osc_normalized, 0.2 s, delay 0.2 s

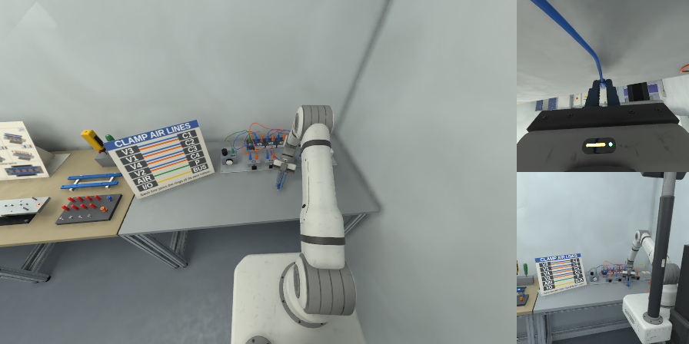R 523 18 39, -66 29 -69, -39 -92 -1, 12. Base. Camera 2 147 755, 65 -3 -76, -4 -100 0

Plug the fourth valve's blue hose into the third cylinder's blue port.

[0.053, -0.010, 0.203, -0.068, -0.211, 0.042, 1.00, 0.000, 0.000, 0.000]
